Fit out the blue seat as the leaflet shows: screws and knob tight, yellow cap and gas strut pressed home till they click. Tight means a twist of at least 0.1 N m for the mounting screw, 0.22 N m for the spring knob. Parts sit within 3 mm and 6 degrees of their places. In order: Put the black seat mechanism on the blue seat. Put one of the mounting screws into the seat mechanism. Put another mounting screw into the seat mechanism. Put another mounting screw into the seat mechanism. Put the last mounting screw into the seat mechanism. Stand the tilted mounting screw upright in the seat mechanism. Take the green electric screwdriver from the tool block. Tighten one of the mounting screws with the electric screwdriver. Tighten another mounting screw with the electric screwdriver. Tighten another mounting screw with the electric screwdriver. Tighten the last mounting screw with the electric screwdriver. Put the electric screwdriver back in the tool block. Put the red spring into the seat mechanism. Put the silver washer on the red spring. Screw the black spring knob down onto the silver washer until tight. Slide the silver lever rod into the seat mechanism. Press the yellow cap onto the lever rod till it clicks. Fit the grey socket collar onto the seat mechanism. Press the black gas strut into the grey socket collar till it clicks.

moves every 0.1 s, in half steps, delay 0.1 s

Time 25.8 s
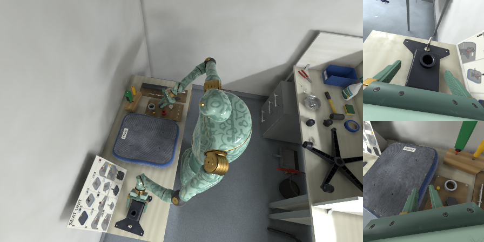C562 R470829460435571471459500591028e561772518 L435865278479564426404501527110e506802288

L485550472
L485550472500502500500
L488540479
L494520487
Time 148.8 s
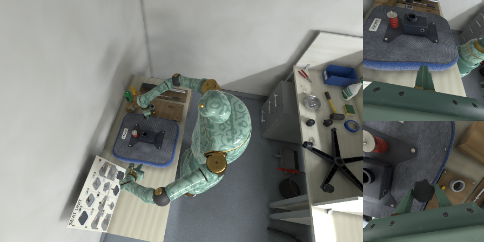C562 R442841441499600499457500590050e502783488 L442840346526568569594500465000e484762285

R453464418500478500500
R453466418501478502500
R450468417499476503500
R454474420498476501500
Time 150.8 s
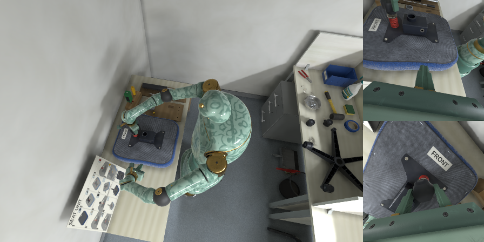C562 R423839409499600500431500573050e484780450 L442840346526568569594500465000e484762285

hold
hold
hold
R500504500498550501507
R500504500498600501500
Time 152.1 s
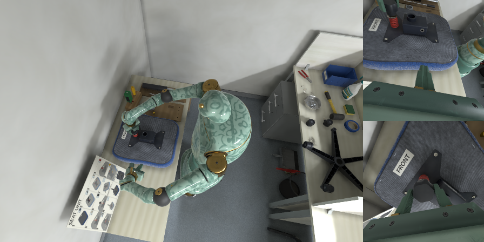C562 R423840409499600500581501559051e484780450 L442840346526568569594500465000e484762285

R502502504499618498500
R502502504499618498500
R502502504499618498500
R502502504498618496500
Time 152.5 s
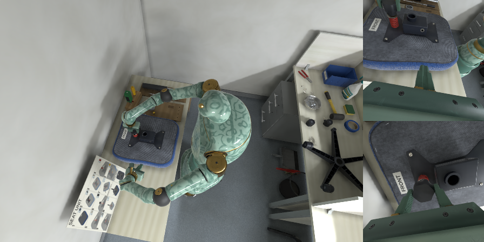C562 R423840409498600499593501463051e483779450 L442840346526568569594500465000e484762285

R504502503498618496500
R504502503498620496500
R504502503498618496500
R504502503498618496500
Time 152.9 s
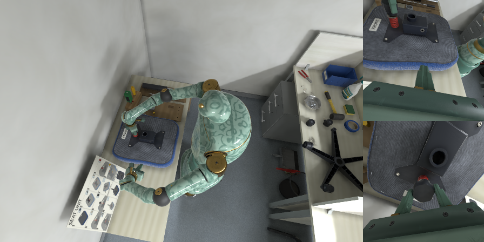C562 R422840409498600500540500408051e483779450 L442840346526568569594500465000e484762285

R504502503496618497500
R505502502496616497500
R504502500497618499500
R504502500497620499500e496494506
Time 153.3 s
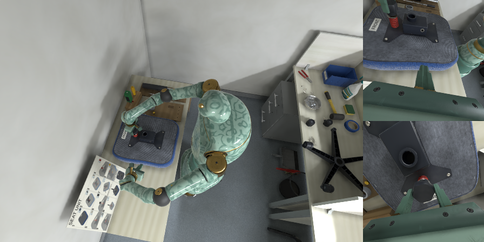C562 R422840409499600500455499411051e483779450 L442840346526568569594500465000e484762285

R504500500497618499500
R503500501497610499500
R503500501497570499500
hold
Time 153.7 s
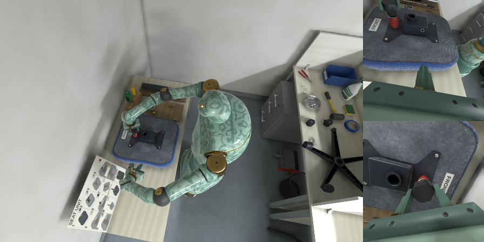C562 R423840409499600500401499483051e483777451 L442840346526568569594500465000e484762285

R502500499499504498500
hold
hold
R502500499500450500511
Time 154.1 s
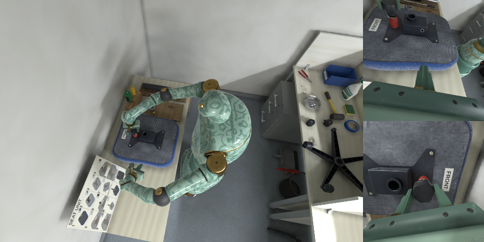C562 R423840409499600499401499488051e483777451 L442840346526568569594500465000e484762285

R503500501500400500500
R503500501500384500500
R502500499500384500500
R500500500500384500500
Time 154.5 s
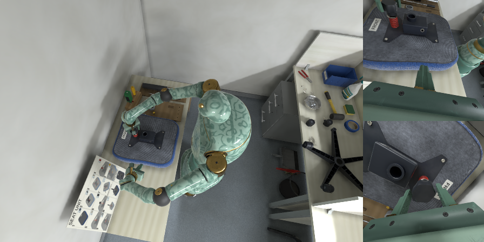C562 R423840409499600499425499434062e483778451 L442840346526568569594500465000e484762285

R500498500501384502500
R500498500499382503500
R501498502499382503500
R501500502501384502500
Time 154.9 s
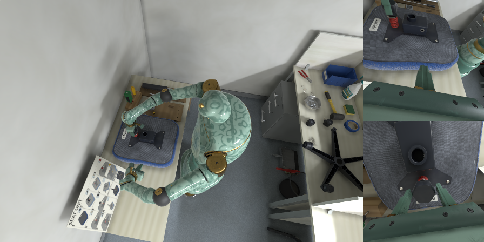C562 R423840409499600499503499400062e483779450 L442840346526568569594500465000e484762285

R502500499501384502500
R502500499501382502500
R500500500501384502500e498496501
R500498500501384502500
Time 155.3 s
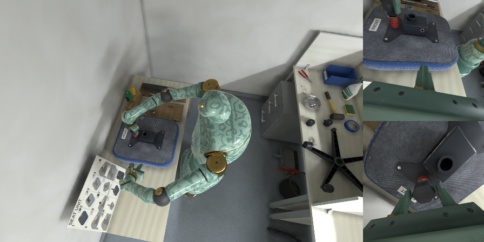C562 R423840409499600499580500440062e484780450 L442840346526568569594500465000e484762285

R501498502501382502500
R503500501501382502500
R502500499501384502500
R500498500501384502500
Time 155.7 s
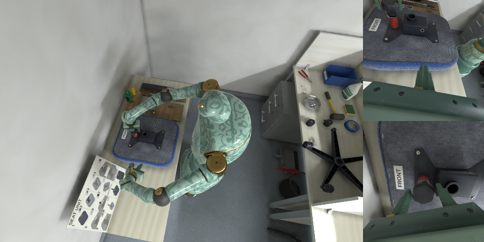C562 R423840409499600499597501524062e484780450 L442840346526568569594500465000e484762285

R500498500501382502500
R502498499501382502500
R502500499501382502500
R500500500501382502500
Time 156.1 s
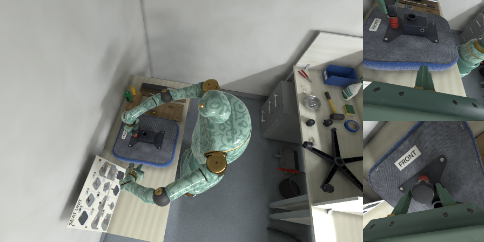C562 R423840409499600499543501590062e484780450 L442840346526568569594500465000e484762285

R500498500501382502500
R502498499501382502500e499496503
R502498499501390502500
R500498500500434500500
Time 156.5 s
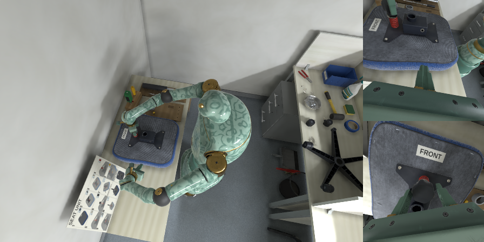C562 R423840409499600500447500585062e484780450 L442840346526568569594500465000e484762285

R501500502500486500485
R500500500500546500500
R500500500499594498500
R501500502499614498500
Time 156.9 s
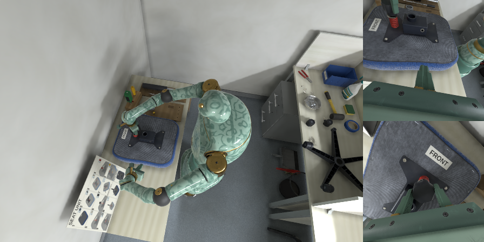C562 R423840409499600500444500583051e484780450 L442840346526568569594500465000e484762285

R501500502499618498500
R501500502497616499500
R501500502497618499500
R501500502497618499500e498494505
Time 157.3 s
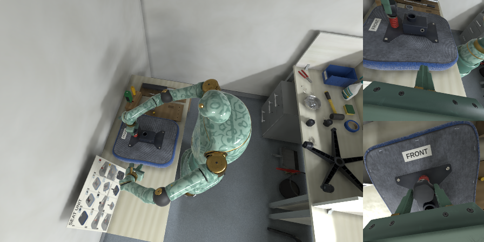C562 R423840409499600500527500596051e484780450 L442840346526568569594500465000e484762285

R501500502497618499500
R501500502497620499500
R501500502497618499500
R502500504497618499500
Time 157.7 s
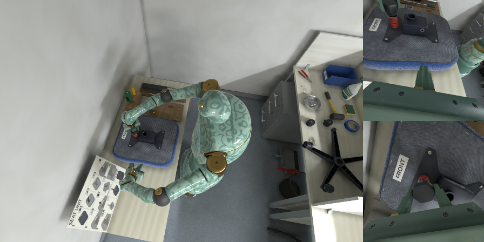C562 R423840409499600500592501539051e483779450 L442840346526568569594500465000e484762285

R502500504497618499500
R502500504499616498500
R502500504499616498500
R504500503499618498500
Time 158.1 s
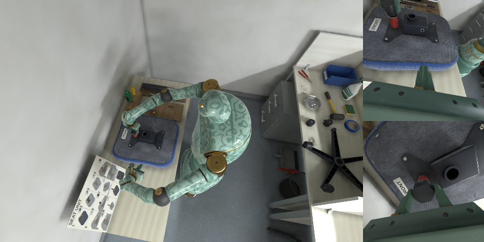C562 R423840409499600499583501444051e483779450 L442840346526568569594500465000e484762286

R504500503498618496500
R504500503498618496500e497494504
R504500503496616497500
R504500503496618497500
